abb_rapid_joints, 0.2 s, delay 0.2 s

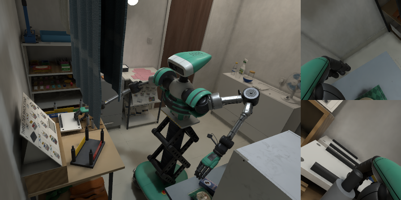R joints 42 48 -54 58 -43 -9 111, 671 -434 47, 56 -6 -82, 82 -7 57, 19, tips 15 31 124, 24 64 125, 6 65 125, -10 40 59, -21 40 54. L joints 61 147 -99 135 113 -20 -32, 172 482 151, -5 0 -100, -100 -1 5, 96, tips 15 12 123, 21 -106 124, 4 -106 125, -13 -107 122, -28 -104 102. Torso joints 313. Base. Camera 959 940 1014, -51 -72 -47, -84 52 13
T_ROB_R: MoveAbsJ [41.9,48.4,-54.1,58.1,-42.7,-9.0,110.9], vmax, fine, tool0;
T_ROB_R: g_MoveTo 18.6;
T_ROB_R: Set_thumb [14.5,30.6,123.8];
T_ROB_R: Set_index [24.1,63.9,124.9];
T_ROB_R: Set_middle [5.6,64.7,125.0];
T_ROB_R: Set_ring [-9.6,39.8,59.4];
T_ROB_R: Set_little [-21.1,40.1,53.6];
T_ROB_L: MoveAbsJ [61.1,146.6,-99.3,135.4,113.2,-19.7,-32.1], vmax, fine, tool0;
T_ROB_L: g_MoveTo 96.0;
T_ROB_L: Set_thumb [15.1,12.0,123.1];
T_ROB_L: Set_index [21.1,-105.7,124.2];
T_ROB_L: Set_middle [4.0,-106.2,125.3];
T_ROB_L: Set_ring [-12.5,-106.9,121.6];
T_ROB_L: Set_little [-28.1,-104.4,102.2];
Set_torso [313.2];
Set_base [0.0,0.0,0.0];

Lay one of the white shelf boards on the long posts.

T_ROB_R: MoveAbsJ [46.1,53.0,-61.3,63.2,-33.8,-11.8,107.9], vmax, fine, tool0;
T_ROB_R: g_MoveTo 4.1;
T_ROB_R: Set_thumb [17.9,58.5,112.3];
T_ROB_R: Set_index [22.0,49.8,120.0];
T_ROB_R: Set_middle [5.1,49.3,118.1];
T_ROB_R: Set_ring [-10.6,41.5,56.7];
T_ROB_R: Set_little [-21.2,41.0,51.5];
T_ROB_L: MoveAbsJ [61.3,146.7,-99.5,135.3,113.3,-19.8,-32.3], vmax, fine, tool0;
